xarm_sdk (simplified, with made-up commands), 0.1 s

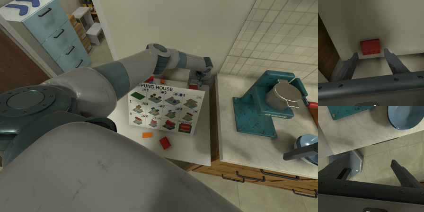R 443 -361 310, 0 0 -100, 0 -100 0, 128. L 803 181 53, 26 14 -96, -45 89 1, 79. Base. Head 34 58. Camera 114 36 800, 43 30 -85, 56 -83 0
right.set_servo_cartesian([443.0, -361.1, 310.1, -180.0, 0.0, -0.2])
right.set_gripper_position(850)
left.set_servo_cartesian([802.7, 181.3, 52.8, 179.6, 16.8, -153.5])
left.set_gripper_position(526)
base.move(0.0, 0.0, 0.0)
head.move(34.1, 58.2)

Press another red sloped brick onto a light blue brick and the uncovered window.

right.set_servo_cartesian([442.8, -360.3, 310.5, -180.0, 0.0, -0.1])
left.set_servo_cartesian([803.6, 181.5, 47.5, 179.9, 17.1, -153.6])
base.move(0.1, 0.1, 0.0)
